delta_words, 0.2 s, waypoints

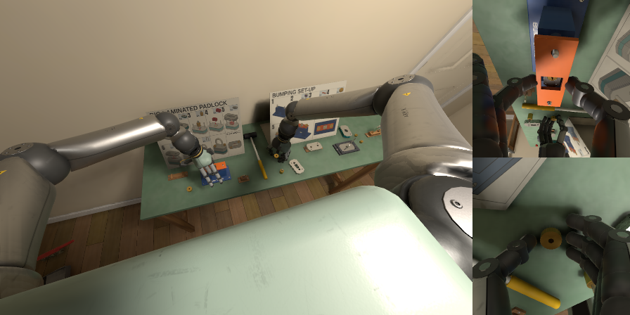R 221 733 458, 0 100 0, 89 0 -46, 35, tips 0 -27 145, 23 26 146, 0 26 146, -23 25 146. L -108 649 343, 30 95 6, -24 1 97, 31, tips 0 25 145, 23 -84 143, 0 -23 146, -23 -84 143. Base. Head -16 58. Camera 1600, 0 85 52, 100 0 0

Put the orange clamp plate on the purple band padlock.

R right 0 tipaway 0 close 1t500500500i500500500m500500500r500500500 L left 1 down 5 cw 1 close 15t500489497i500495497m500516495r500495497 B500501500 E501500
